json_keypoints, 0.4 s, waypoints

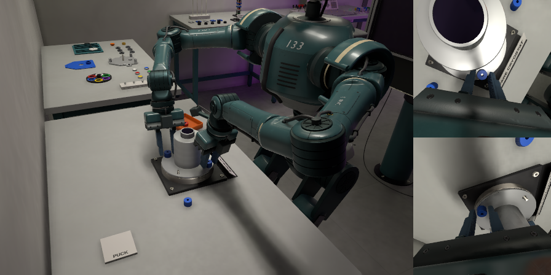R 440 -58 56, 3 29 -96, -100 8 -1, 28. L 346 41 55, 6 -28 -96, -97 -22 1, 28. Base. Camera 676 739 593, -36 -78 -51, -91 40 2
{"right": {"points": [436.5, -93.3, 170.4, 463.9, -60.2, 55.8, 416.2, -56.2, 55.5]}, "left": {"points": [339.2, 74.4, 169.9, 322.7, 35.2, 55.1, 369.7, 46.0, 54.8]}, "base": [0.0, 0.0, 0.000]}

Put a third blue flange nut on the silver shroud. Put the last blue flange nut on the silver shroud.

{"right": {"points": [445.8, -106.7, 225.1, 472.7, -73.1, 110.6, 424.9, -69.9, 110.3]}, "left": {"points": [331.9, 88.2, 225.0, 314.9, 49.1, 110.2, 362.0, 59.4, 109.9]}}
